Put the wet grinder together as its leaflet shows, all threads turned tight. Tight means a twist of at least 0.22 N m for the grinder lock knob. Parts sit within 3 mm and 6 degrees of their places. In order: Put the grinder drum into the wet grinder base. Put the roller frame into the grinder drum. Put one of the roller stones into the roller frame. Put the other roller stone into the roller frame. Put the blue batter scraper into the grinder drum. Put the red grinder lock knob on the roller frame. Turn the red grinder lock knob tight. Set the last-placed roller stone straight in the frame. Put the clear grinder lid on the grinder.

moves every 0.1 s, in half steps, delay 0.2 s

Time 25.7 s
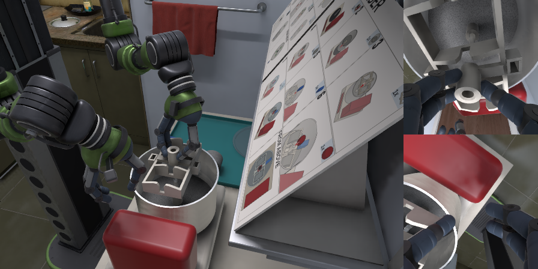C540 R459620349500600500409500459035t500473645i512525646m488525646e385603392 L486621376479594473582502443017t500517644i512482646m488483646e440598470

L499570502
L498562504
L498558504
L498558504
L498562504
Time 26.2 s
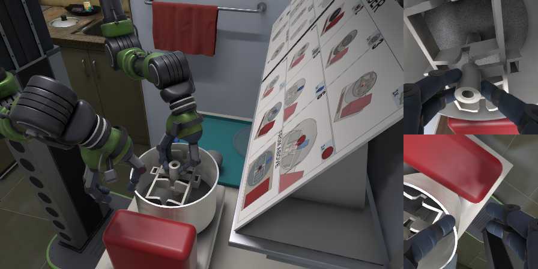C540 R459620349500600500409500459035t500473645i512525646m488525646e385603392 L486634376478595476583505444017t500517644i512482646m488483646e439599471

L499560502
L499550502
L499536502
L498520504
hold
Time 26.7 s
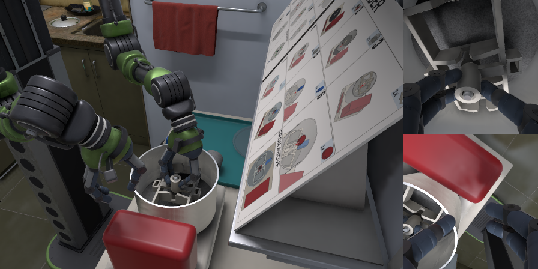C540 R459620349500600500409500459035t500473645i512525646m488525646e385603392 L486646376478595476583505444017t500517644i512482646m488483646e438599473

hold
L499500502
Li500526488m500522490
hold
Lt500487495i500514495m500511496
Lt500499500i500500501m500500501
L496498503t500501500i500499500m500499500
Lt500502500i500497500m500497500
Lt500503499i500497499m500497499
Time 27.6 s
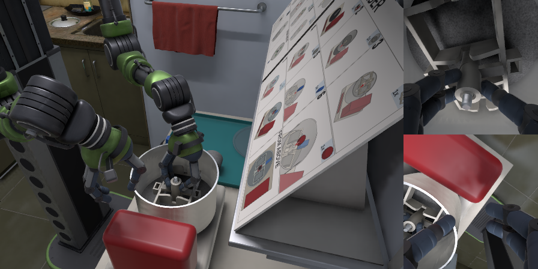C540 R459620349500600500409500459035t500473645i512525646m488525646e385603392 L486647376479595476583504444020t500519644i512480647m488482647e438599473

Lt500505500i500495500m500494500
L499498502t500507501
Lt500504501
L499484502t500504501i500497500m500496500
L499462502t500502501
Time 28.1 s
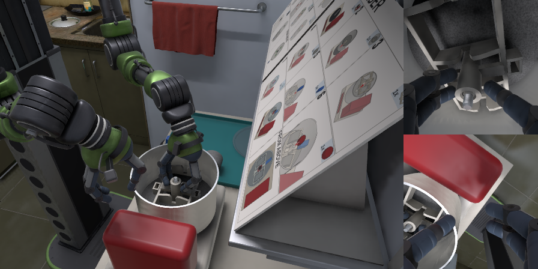C540 R459620349500600500409500459035t500473645i512525646m488525646e385603392 L486647376479595476583505444032t500526644i512476647m488476646e438599473

L503440508503498499500t500504501i500496500m500496501
L509432518505496498500
L522432539509492495500t500505500i500495500m500495500
L537436563512486493500
L548440586517482492500t500506500i500494500m500494500
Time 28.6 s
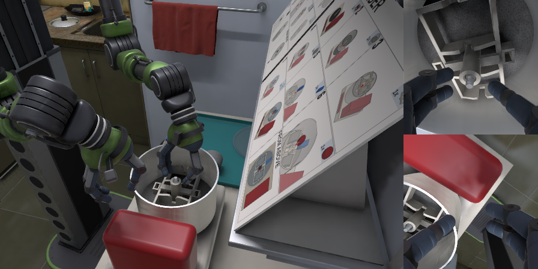C540 R459620349500600500409500459035t500473645i512525646m488525646e385603392 L487637378480595478584505446042t500530646i512471647m488471647e438599472

L555448601523478493500t500504500i500496500m500496500
L557464606525476498500t500506500i500494500m500495500
L554488607527478504500t500504500i500496500m500496500
L548520604527480508500t500506500i500494500m500494500
L542552599526484515500
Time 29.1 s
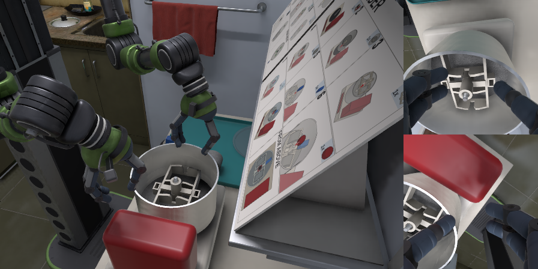C540 R459620349500600500409500459035t500473645i512525646m488525646e385603392 L498628397485598489591509460056t500538645i512464647m488464647e440599475

L536578592523488517500t500506500i500494500m500494500
L533594586520492518500
L529602580516494518500t500505500i500494500m500494500
L527608574512496517500
L526608572511496514500
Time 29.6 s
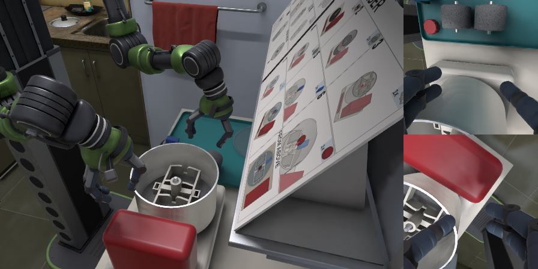C540 R459620349500600500409500459035t500473645i512525646m488525646e385603392 L506643416474597503592525470070t500545645i512457647m488457647e442600478

L526608567509496513500
L521594558508496511500
L516576545507494508500
L510552531
L505528518504498502500
